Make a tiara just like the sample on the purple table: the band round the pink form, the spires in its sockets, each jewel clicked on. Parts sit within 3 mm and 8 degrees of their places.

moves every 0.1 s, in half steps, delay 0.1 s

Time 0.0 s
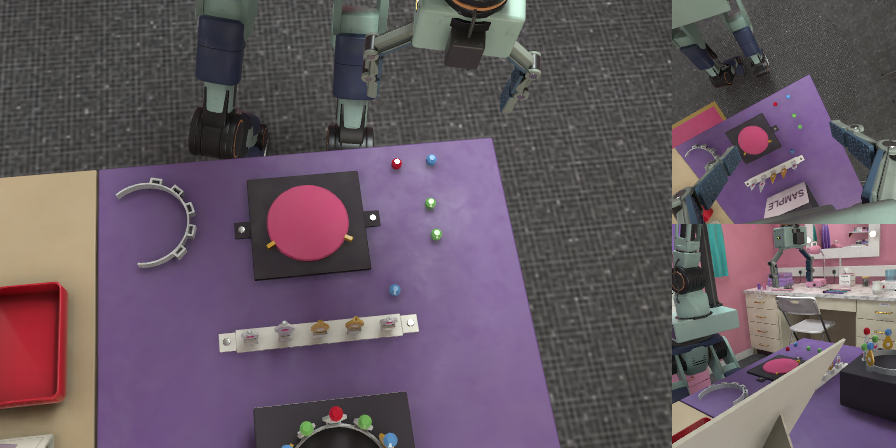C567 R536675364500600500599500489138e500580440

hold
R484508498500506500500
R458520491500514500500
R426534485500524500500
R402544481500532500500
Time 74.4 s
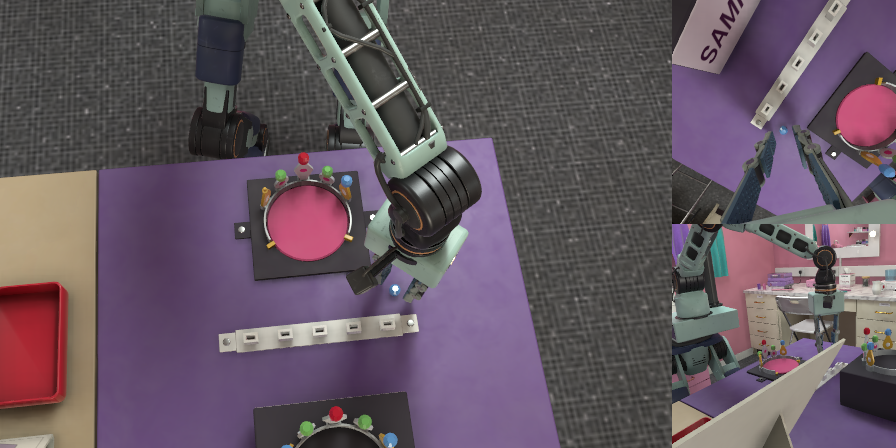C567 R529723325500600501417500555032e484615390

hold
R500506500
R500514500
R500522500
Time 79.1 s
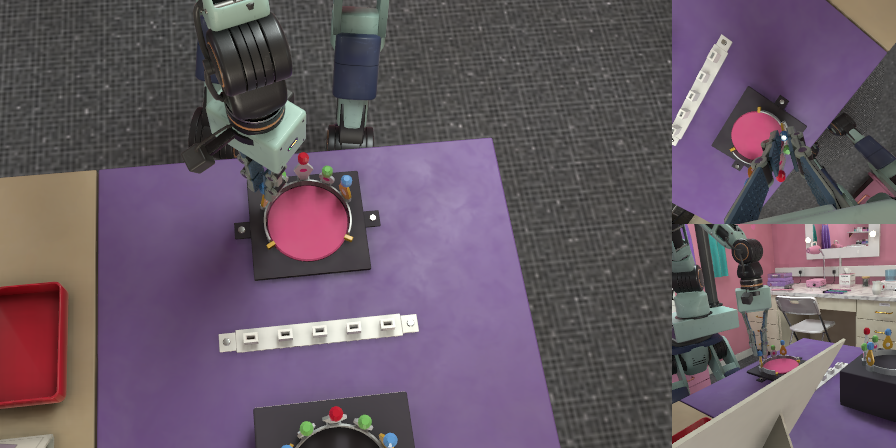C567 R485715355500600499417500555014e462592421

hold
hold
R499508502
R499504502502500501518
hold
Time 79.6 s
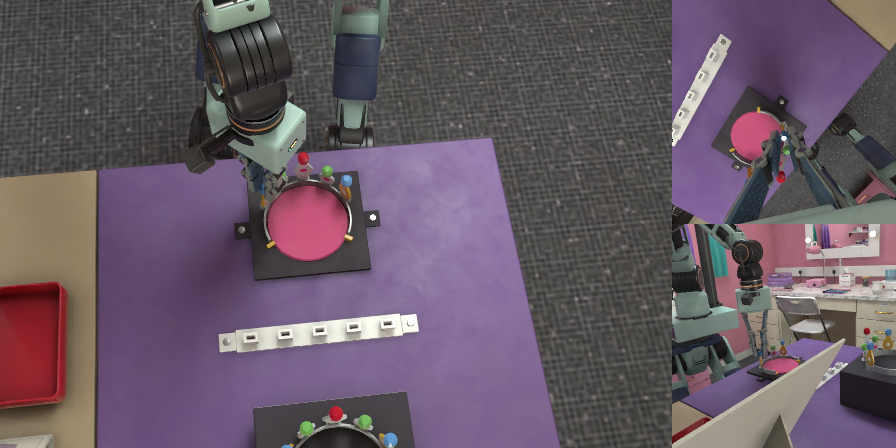C567 R485715355500600499417500555013e462592421

hold
hold
hold
hold
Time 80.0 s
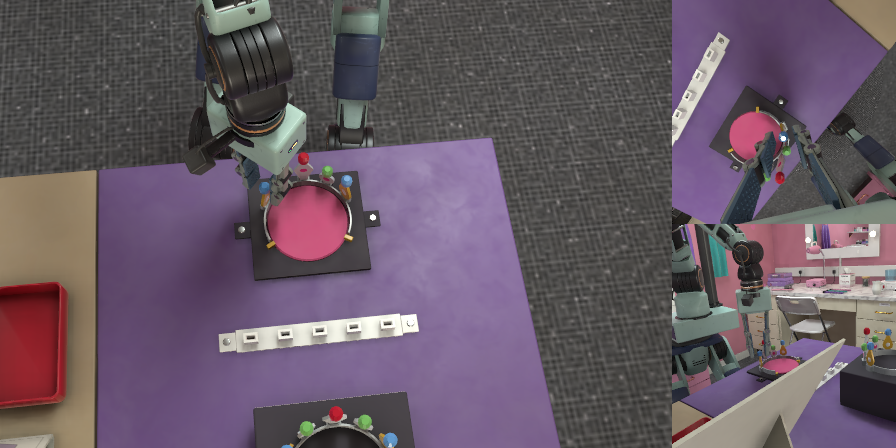C567 R485716355500600500417500555032e462592421

R501480498
R502458501500500500524
R505442513
R514436525500500500540
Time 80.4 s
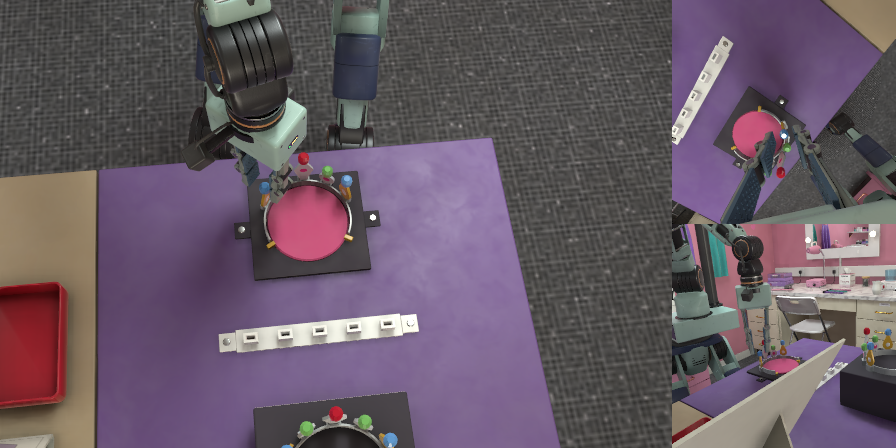C567 R485711355500600500417500555032e463590423

R523430540500500500540
R528428548500500500540
R527438546501500498536
R520452536
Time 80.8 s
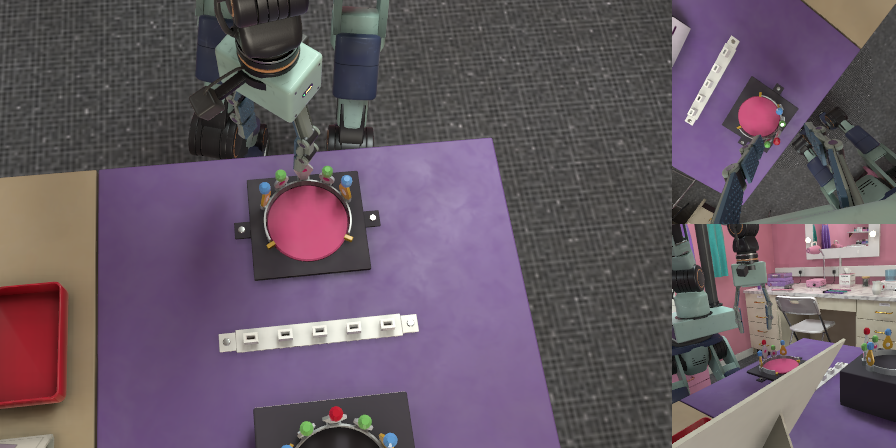C567 R489696363500600499417500555078e472582438

R514468525
R509480515
R504492506502500501500
hold
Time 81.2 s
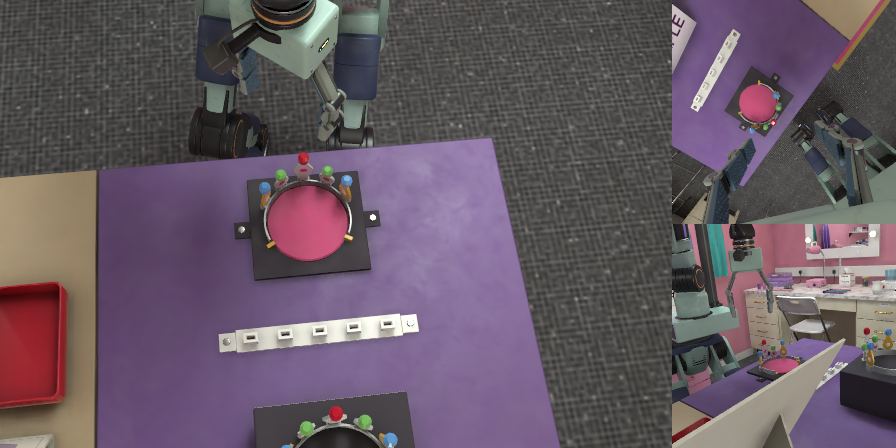C567 R493688369500600499417501555100e480578447

R500500500
hold
hold
hold
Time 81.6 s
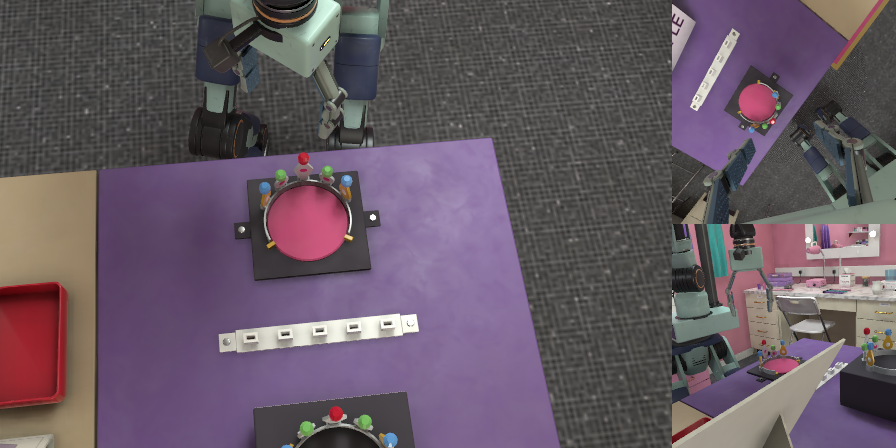C567 R493688369500600500417500555100e480578447

hold
hold
hold
hold
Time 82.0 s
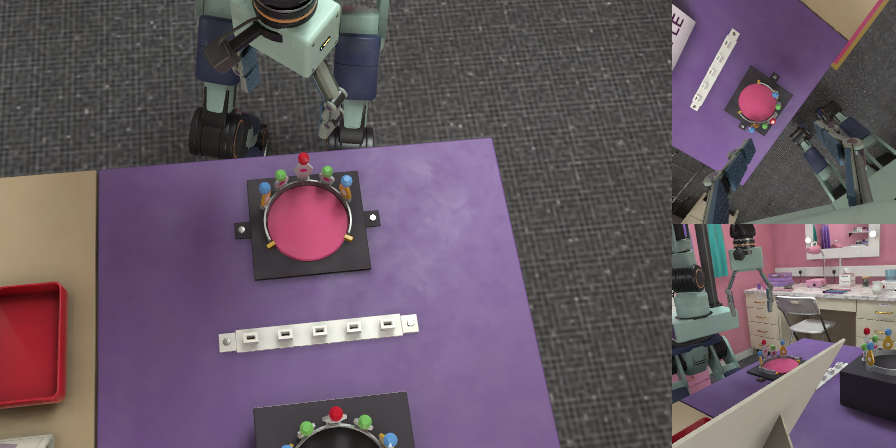C567 R493688369500600500417500555100e480578447

hold
hold
hold
hold
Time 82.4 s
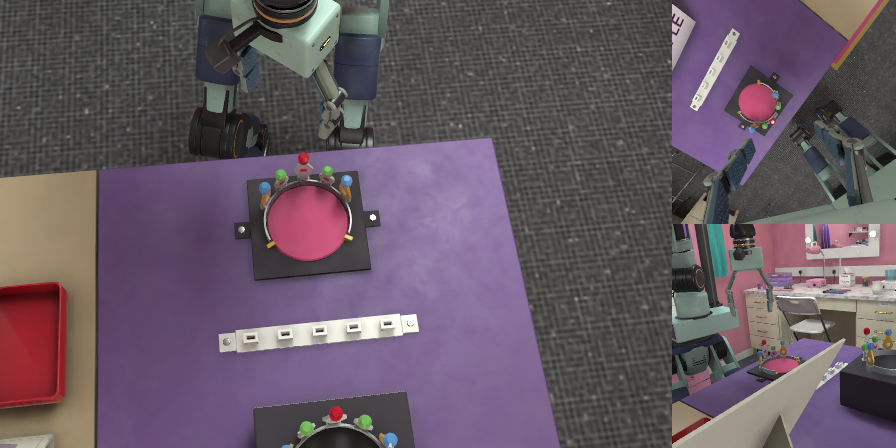C567 R493688369500600500417500555100e480578447

done
